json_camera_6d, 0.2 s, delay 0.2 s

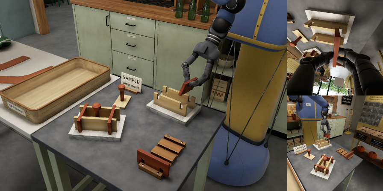R 199 -62 1065, -46 87 14, 78 48 -40, 5, tips 0 -14 175, 15 14 177, -15 14 177. Camera 1493, 1 -84 -54
{"arm": {"position": [0.199, -0.062, 1.065], "rotation": [0.418, 0.074, 0.906, 0.782, 0.479, -0.400], "gripper": 0.005, "thumb": [0.000, -0.014, 0.175], "index": [0.015, 0.014, 0.177], "middle": [-0.015, 0.014, 0.177]}}

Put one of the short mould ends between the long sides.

{"arm": {"position": [0.200, -0.050, 1.078], "rotation": [0.438, 0.075, 0.896, 0.762, 0.498, -0.414], "gripper": 0.000, "thumb": [0.000, 0.013, 0.161], "index": [0.015, -0.010, 0.166], "middle": [-0.015, -0.009, 0.167]}}
